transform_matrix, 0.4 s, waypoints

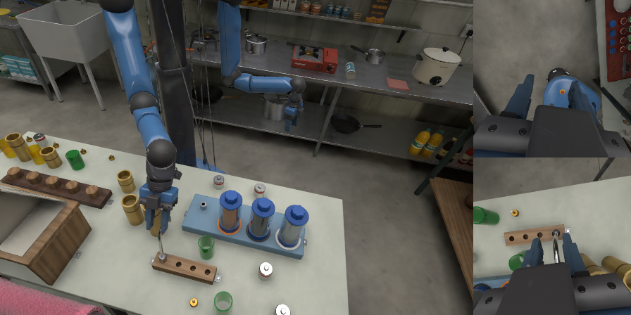R 710 -305 225, 35 -28 -89, -61 -79 1, 33. L 341 451 92, 8 4 -100, 43 -90 0, 56. Base. Camera 1162 -319 925, -62 35 -70, 44 89 6
right matrix: 0.708 -0.613 0.350 0.710 -0.546 -0.790 -0.277 -0.305 0.447 0.005 -0.895 0.225; gripper: 0.033
left matrix: 0.900 0.429 0.081 0.341 0.428 -0.903 0.035 0.451 0.088 0.003 -0.996 0.092; gripper: 0.056
base: 0.000 0.000 0.000

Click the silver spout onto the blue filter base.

right matrix: 0.685 -0.636 0.355 0.716 -0.562 -0.772 -0.298 -0.314 0.463 0.005 -0.886 0.223
